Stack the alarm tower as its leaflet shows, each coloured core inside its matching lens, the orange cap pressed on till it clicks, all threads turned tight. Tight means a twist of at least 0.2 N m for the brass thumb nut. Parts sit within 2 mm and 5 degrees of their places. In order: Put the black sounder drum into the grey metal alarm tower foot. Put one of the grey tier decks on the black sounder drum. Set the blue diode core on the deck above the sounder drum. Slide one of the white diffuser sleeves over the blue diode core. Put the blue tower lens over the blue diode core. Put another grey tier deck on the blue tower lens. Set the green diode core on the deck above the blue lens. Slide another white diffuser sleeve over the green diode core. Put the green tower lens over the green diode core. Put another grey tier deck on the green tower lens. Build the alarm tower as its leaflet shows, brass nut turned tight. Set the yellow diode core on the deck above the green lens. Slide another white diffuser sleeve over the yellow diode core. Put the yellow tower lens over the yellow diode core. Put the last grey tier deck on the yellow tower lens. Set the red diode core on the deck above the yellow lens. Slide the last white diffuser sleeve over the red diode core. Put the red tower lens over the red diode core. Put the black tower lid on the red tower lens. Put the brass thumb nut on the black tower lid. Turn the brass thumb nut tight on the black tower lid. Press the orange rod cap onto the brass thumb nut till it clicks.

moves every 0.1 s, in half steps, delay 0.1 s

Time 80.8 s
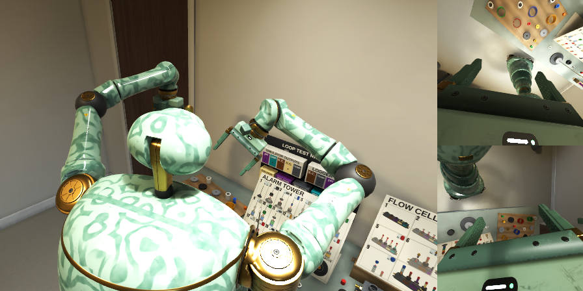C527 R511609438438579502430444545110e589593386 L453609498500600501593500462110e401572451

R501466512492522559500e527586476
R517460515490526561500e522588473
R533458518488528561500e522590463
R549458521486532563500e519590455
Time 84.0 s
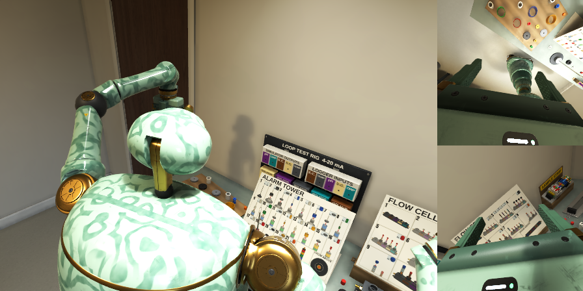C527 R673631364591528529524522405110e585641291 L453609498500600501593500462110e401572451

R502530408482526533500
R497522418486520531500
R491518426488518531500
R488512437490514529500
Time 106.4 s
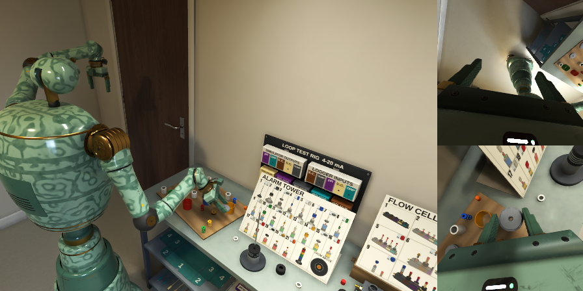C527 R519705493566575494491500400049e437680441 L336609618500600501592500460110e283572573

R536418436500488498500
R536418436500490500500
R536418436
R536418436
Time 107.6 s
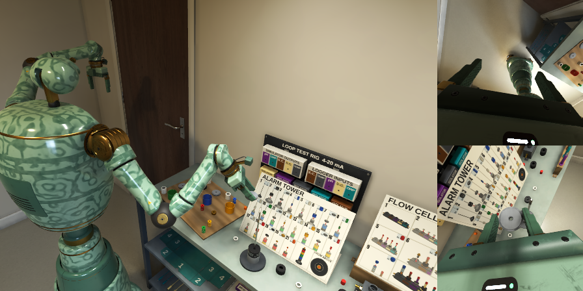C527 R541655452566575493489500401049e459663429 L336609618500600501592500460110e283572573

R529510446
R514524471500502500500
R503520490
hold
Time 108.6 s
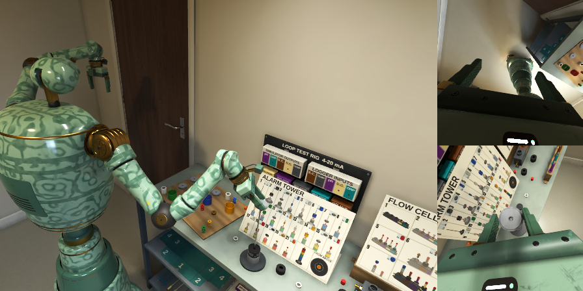C527 R547656440566575491486500401049e459661426 L337609618500600501592500460110e283572573

hold
hold
hold
R498506498
R498514498
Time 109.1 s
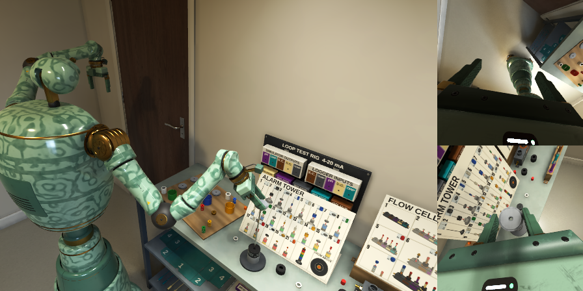C527 R547656441566575491486500401049e459661426 L337609618500600501592500460110e283572573

R498524498
R498536500
R498558500
R500578500
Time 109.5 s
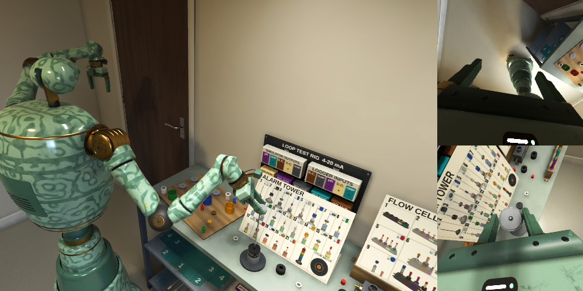C527 R547662440566575491486500401049e456663425 L337609618500600501592500460110e283572573

R498588498
R498588498500500498500e462524496
R498586498e466522498
R498588500e470518498
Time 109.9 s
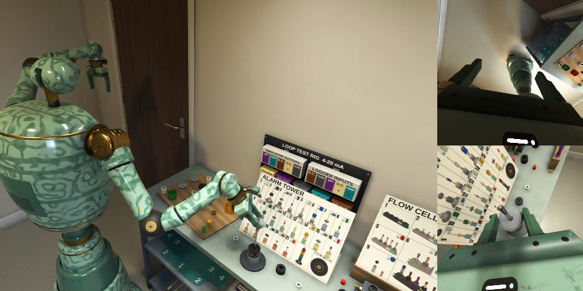C527 R547681440566574491486500401049e449668423 L336609618500600501592500460110e283572573

R498588500e474514498
R498588498e478512501
R498584498e482510503
R498580500e486510505
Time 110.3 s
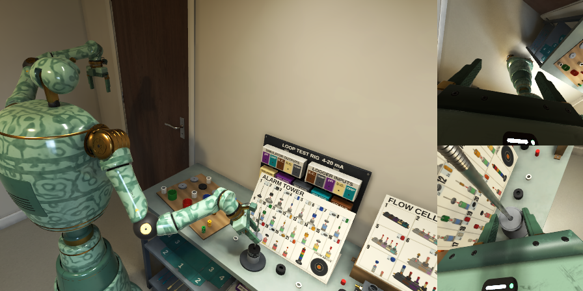C527 R547699440566574491486500401049e443671423 L337609618500600501592500460110e283572573

R498560500e492508505
R498538498e496504504
R498520498e498502502
R498514498
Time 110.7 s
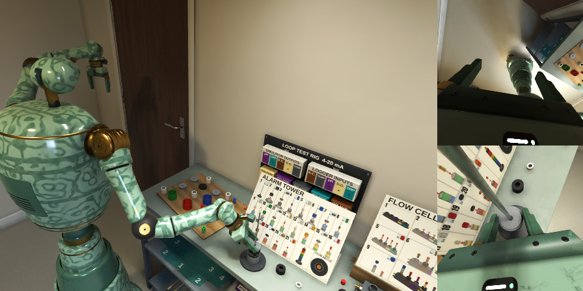C527 R547711441566574491486501401049e441672424 L337609618500600501592500460110e283572573

hold
hold
hold
R498500498498500502515
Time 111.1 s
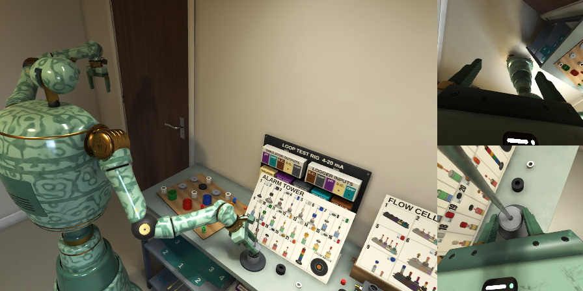C527 R547712441567574491486501401049e441673424 L336609618500600501592500460110e283572573

hold
R500498500500500500500
hold
R492496501
R478492501
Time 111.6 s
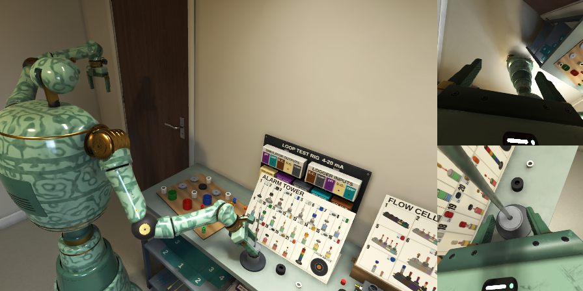C527 R547712441566574490486500401064e441673424 L337609618500600501592500460110e283572573

R458482507500498500500
R437474514
R436472526500490500468e447514489
R455476541500478500500
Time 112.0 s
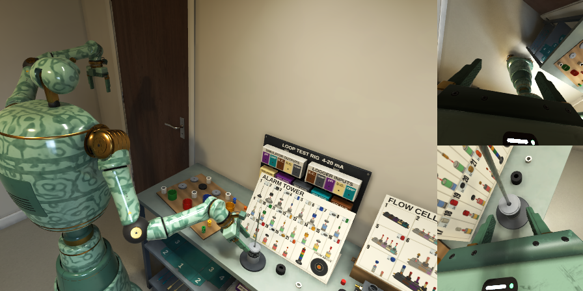C527 R537708443566574491487500401063e434675422 L337609618500600501592500460110e283572573

R477482554500470500500
R492488561500466500500
R498490562502462502500
R500488562502462502500e523480481
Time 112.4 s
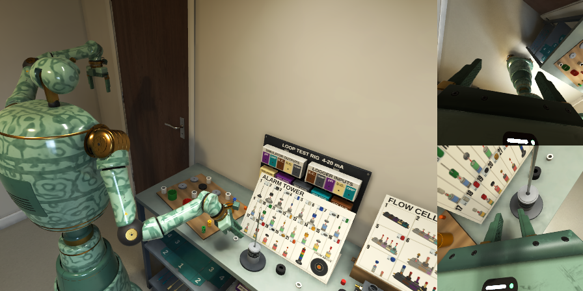C527 R532705454567574506509499400032e431674418 L337609618500600501592500460110e283572573

R500488560500462500500e523482486
R498490560500462500500
R498490562500462500500
R498490566502464500500
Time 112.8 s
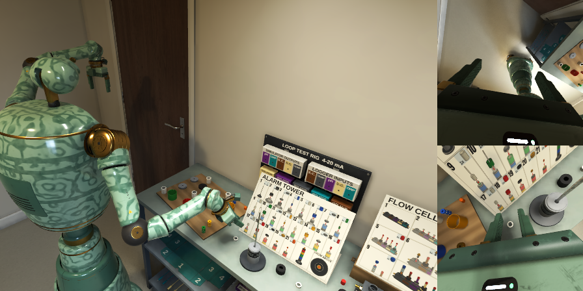C527 R532703467562575524536499407032e436670415 L336609618500600501592500460110e283572573

R497492574502464500500e538482504
R497494582502462502500e543486513
R496498592500464502500e546490525
R496502600500468500500e548492537
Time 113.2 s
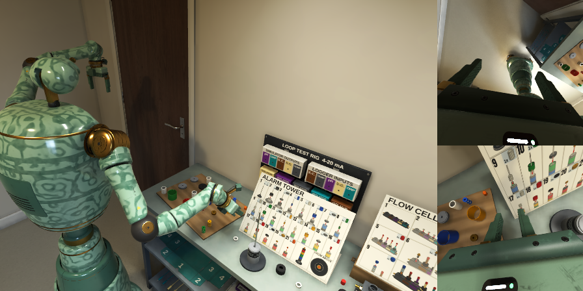C527 R532701483554574540560500420032e444666415 L336609618500600501592500460110e283572573

R497508606502474500500e545500549
R495514609502482500500e548496555
R495518609500490500500e546496559
R497520606e535506572
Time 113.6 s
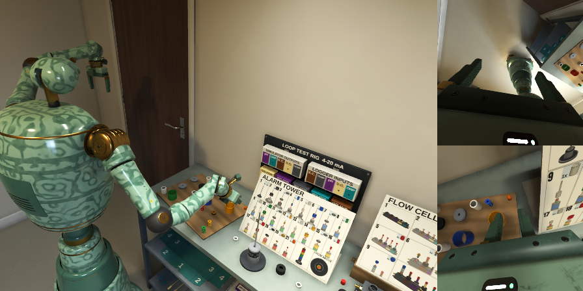C527 R531704506546574548572500431032e454665425 L337609618500600501592500460110e283572573

R498528600500498500500e517518585
R500532596502498500500e508520588
R501534576e506512570
R503534544e511500539
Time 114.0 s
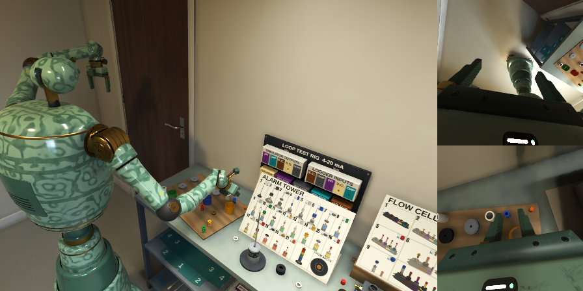C527 R531710526545574549573500432032e459667441 L337609618500600501592500460110e283571573

R503526516500500500500e511492513
hold
hold
R498500500
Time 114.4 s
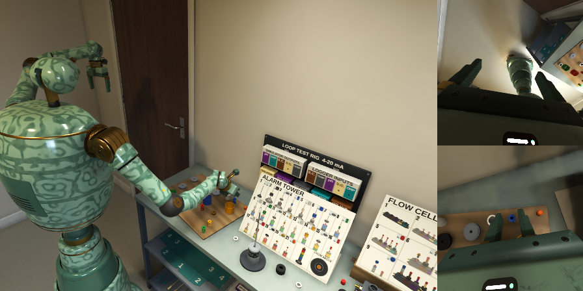C527 R532714530545574549574500432032e461667447 L337609618500600501592500460110e283572573

hold
R500506502
R504514504e504496506
R504530506e511492509
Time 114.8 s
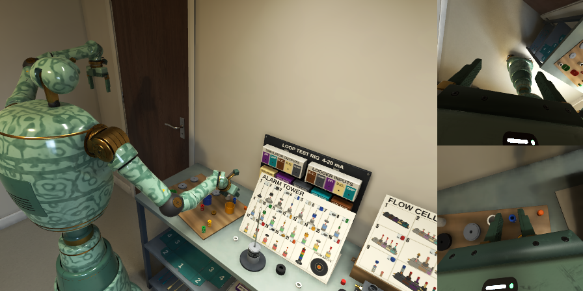C527 R532715530545574549574500432032e461667447 L336609618500600501592500460110e283572573

R506546508e515488513
R504548506e515488513
R502536502e509492509
R500522498e504494504
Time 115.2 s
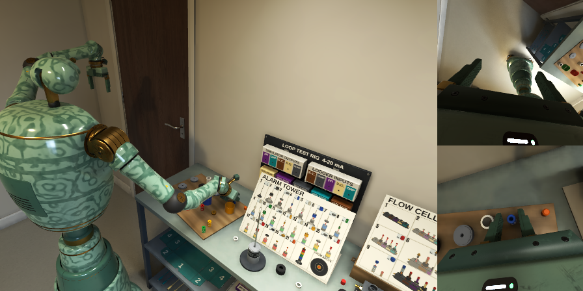C527 R533724532545574549573500432032e464665450 L337609618500600501592500460110e283572573

R498512498e504494502
R500506498e504494500
R500502500
hold
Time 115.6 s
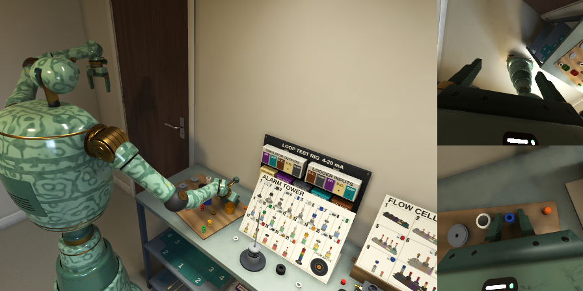C527 R533727532545574549573500432032e465663451 L337609618500600501592500460110e283572573

hold
R498500498500500500482
hold
hold
R500498500
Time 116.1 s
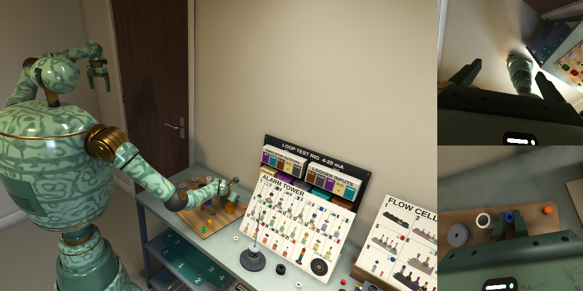C527 R533727532545574549573500432017e465664451 L336609618500600501592500460110e283572573

R500490500
R500474500502500500496
R500448498
R502416496500502500500
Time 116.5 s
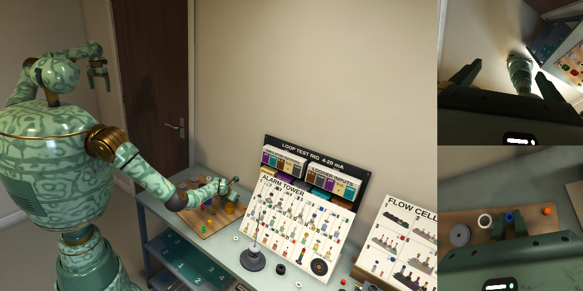C527 R533725532546574549573500432017e465663449 L337609618500600501592500460110e283572573

R505402480500508500500
R509404453500516500500e516466443
R512414429500524500500e510466435
R516422413500530500500e504464432
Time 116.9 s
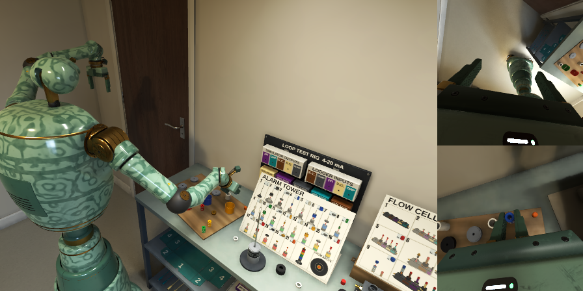C527 R534706527549574547569500428017e469657440 L337609618500600501592500460110e283572573

R518426405500532500500e500464434
R518430403498534500500e496468440
R516432403498534500500e491474446
R518430403498536500500e487480453
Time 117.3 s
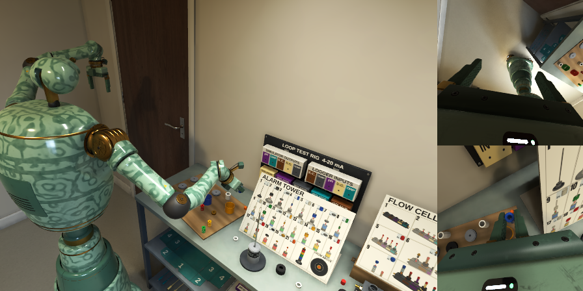C527 R537691508557574535552500415017e469649426 L337609618500600501592500460110e283572573

R518430401500536500500e483488459
R518430401500536500500e482494467
R516430401498534500500e484496473
R516430403498534500500
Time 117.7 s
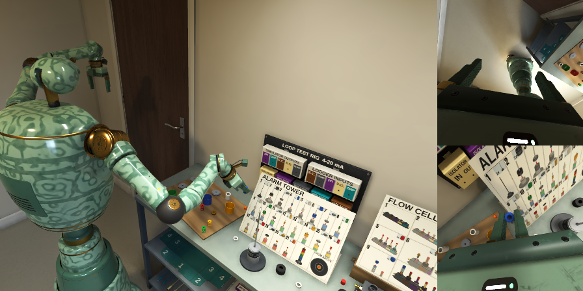C527 R540676488564574521530501405017e465647417 L336609618500600501592500460110e283572573

R516432401498536500500
R516430401500536500500
R516430399500534500500
R516432399498534500500
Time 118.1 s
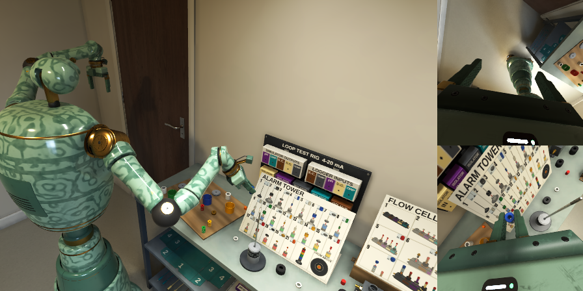C527 R543662468567574505506501400017e463646412 L337609618500600501592500460110e283572573

R516448399498528500500
R517472397498520500500
R514500413
R509520445500504500500
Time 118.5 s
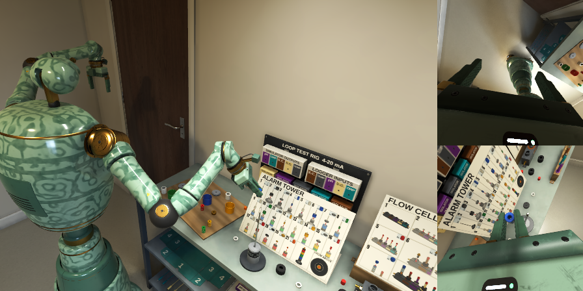C527 R546651448567574492488500401017e461645410 L336609618500600501592500460110e283572573

R502522476
R500512494
hold
hold
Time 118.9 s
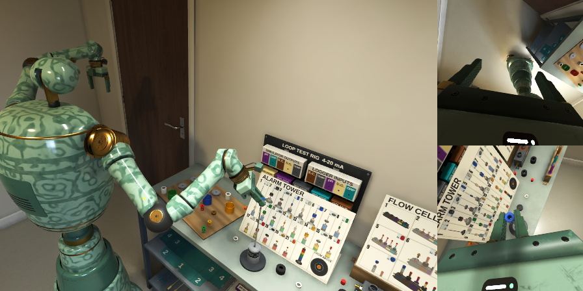C527 R547654441566574491486500401017e458647409 L337609618500600501592500460110e283572573

R500500498
R500504498
R500508498
R500516498
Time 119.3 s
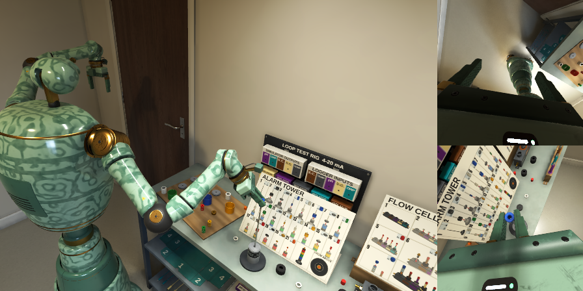C527 R547655441566574491486500401017e458648408 L337609618500600501592500460110e283572573

R500522498
R498538498
R498560498
R500576498
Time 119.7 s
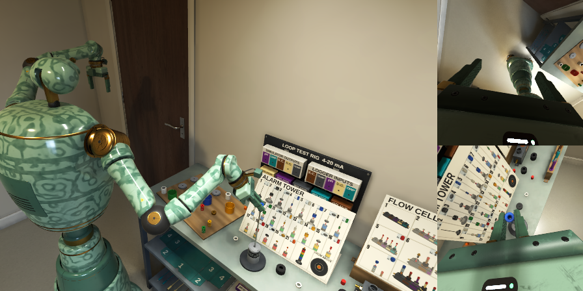C527 R547662440566574491486500401017e456649408 L336609618500600501592500460110e283572573

R500582498e474528504
R498584498e476528506
R498584498e478524505
R500584498e480522505
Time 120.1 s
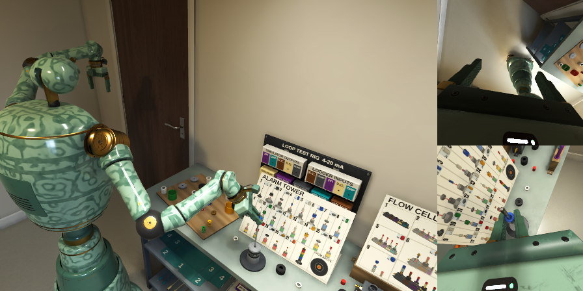C527 R547679440566574491486500401017e451655409 L336609618500600501592500460110e283572573

R498582498e484520507
R498584498e487520509
R498584498e489520513
R498574498
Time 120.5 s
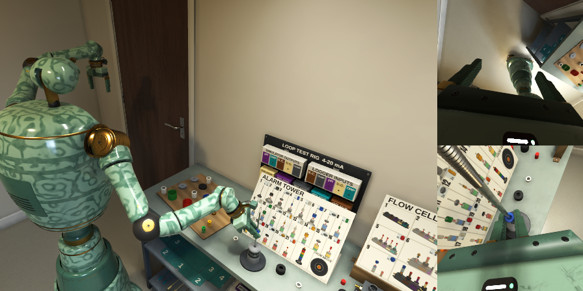C527 R547697441566574491486500401017e448659410 L336609618500600501592500460110e283572573

R498556498
R498534498
hold
hold
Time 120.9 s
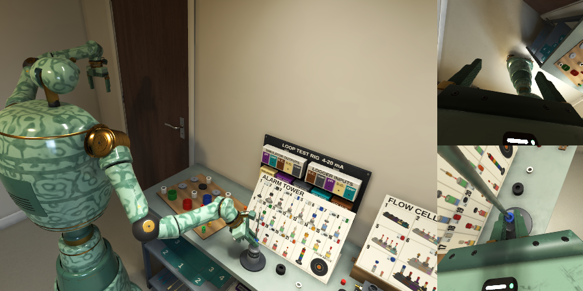C527 R548707441567574491486500401017e446662412 L337609618500600501592500460110e283572573

hold
R498502498
R498504498
hold
R498500498498500500515
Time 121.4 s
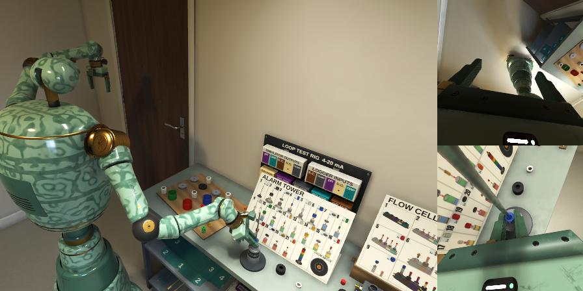C527 R547708441567574491486500401017e446662412 L337609618500600501592500460110e283572573

hold
hold
hold
hold
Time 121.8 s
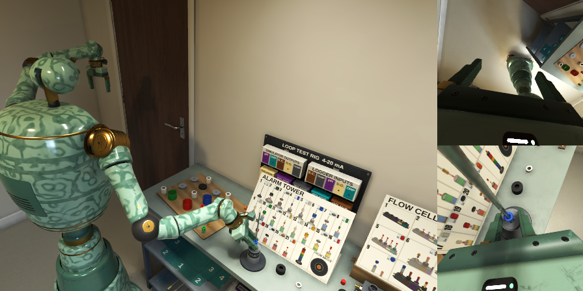C527 R547708440567574490486500401032e446662412 L337609618500600501592500460110e283572573

R486492503
R468486504
R443478510
R427470523500500502511e451518487
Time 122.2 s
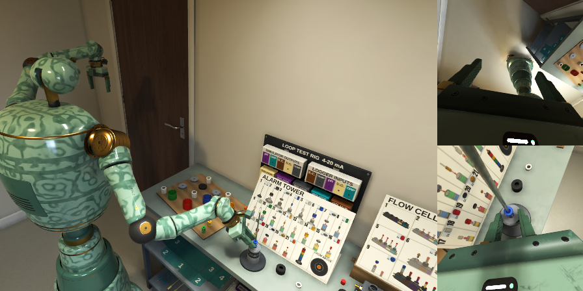C527 R543706441567574490486500401032e444663411 L337609618500600501592500460110e283572573

R437464552e469524510
R459466581
R478468598
R487470603
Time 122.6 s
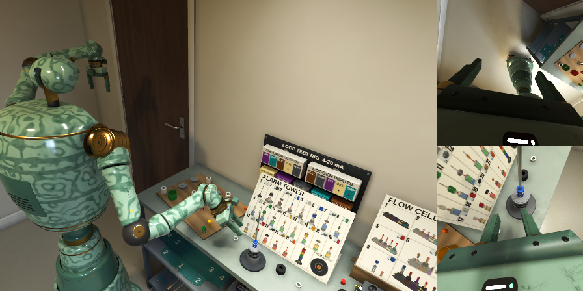C527 R531699453566574490486499401043e438667412 L336609618500600501592500460110e283571573

R491470605
R489474607e531526580
R489480607e526526587
R489488607e522520587
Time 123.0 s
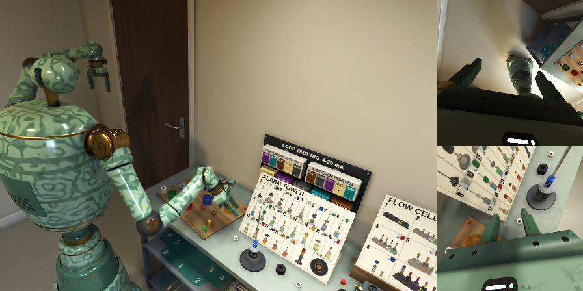C527 R529693476566574490486499401043e445672427 L336609618500600501592500460110e283572573

R489498607e517514585
R487506607e513510585
R487516607502498500500e509506584
R487524605
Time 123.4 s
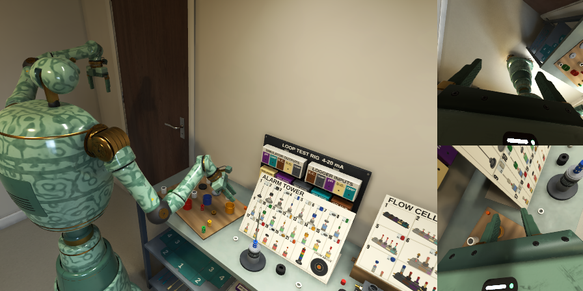C527 R526693498566574490486499401043e449675446 L337609618500600501592500460110e283572573

R487532603
R488538601
R488542599
R488544597
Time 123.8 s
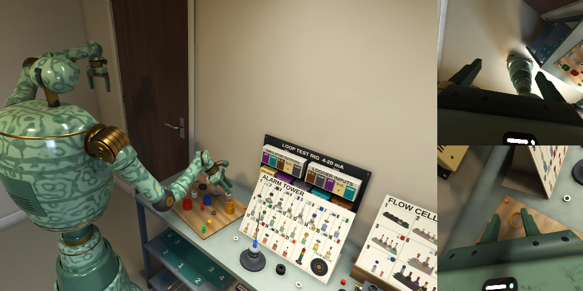C527 R524700520566574490486500401043e450675463 L336609618500600501592500460110e283572573

R490548591
R493550579
R499546548
R503538520
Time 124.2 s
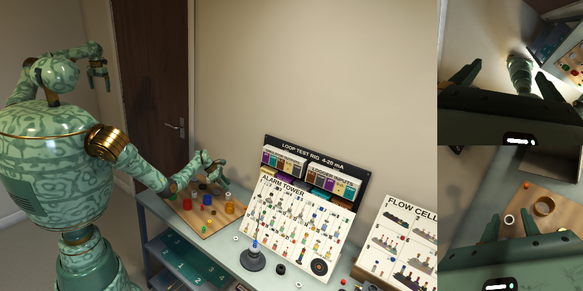C527 R523710538566574490486499401043e451671478 L336609618500600501592500460110e283572573

R504524502
hold
hold
hold
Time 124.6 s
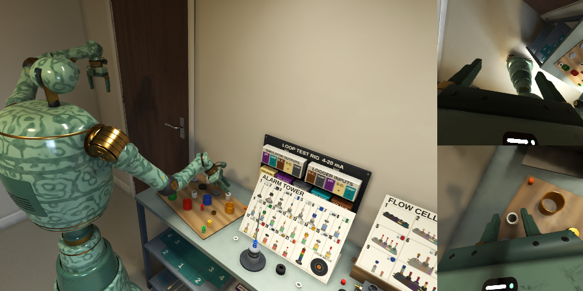C527 R523714539566574491486500401043e451670481 L337609618500600501592500460110e283572573

R502510498
R506524498
R508540497
R508548497
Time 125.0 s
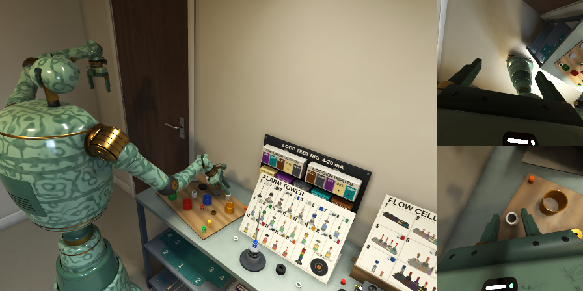C527 R524718539566575491486500401043e451669481 L336609618500600501592500460110e283572573

R504542498
R500530498
R498518500
R500510500
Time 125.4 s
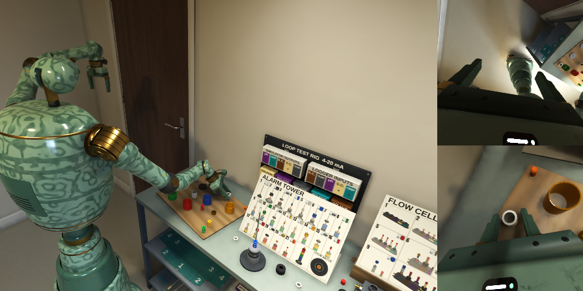C527 R525726538566574491486500401043e452668483 L337609618500600501592500460110e283572573

R500504500
hold
hold
R500498498500500498482
hold
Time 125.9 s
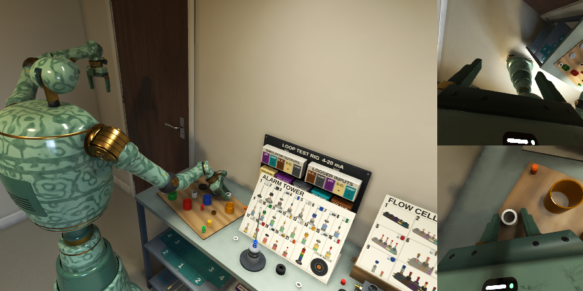C527 R525727539566574491486500401043e452668484 L336609618500600501592500460110e283572573

hold
hold
R500490500
R500474500500500500497
R500446498
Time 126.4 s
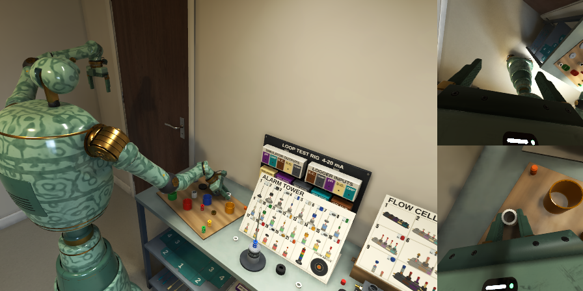C527 R525726539567574491486500401027e452668483 L337609618500600501592500460110e283572573

R500418496
R506408476
R514414443
R521432417
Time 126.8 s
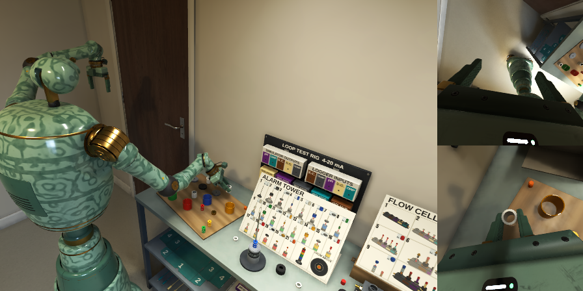C527 R525711537567574491486501401027e452670479 L336609618500600501592500460110e283572573

R524446402
R523454394
R523456392
R525456394
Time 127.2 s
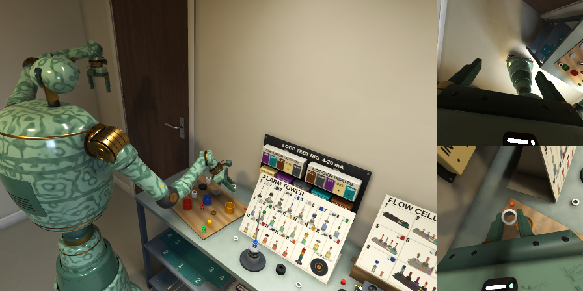C527 R530699518567574491487501401027e454672463 L337609618500600501592500460110e283572573

R525454394
R525454394
R523456394e500490434
R523452396
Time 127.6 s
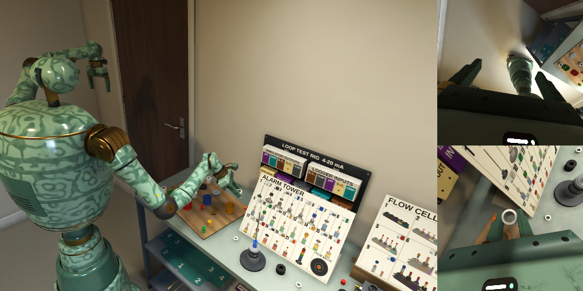C527 R535690496567574491487501401027e455671446 L337609618500600501592500460110e283572573

R524448398
R522440404
R520432411
R519422419e513482479
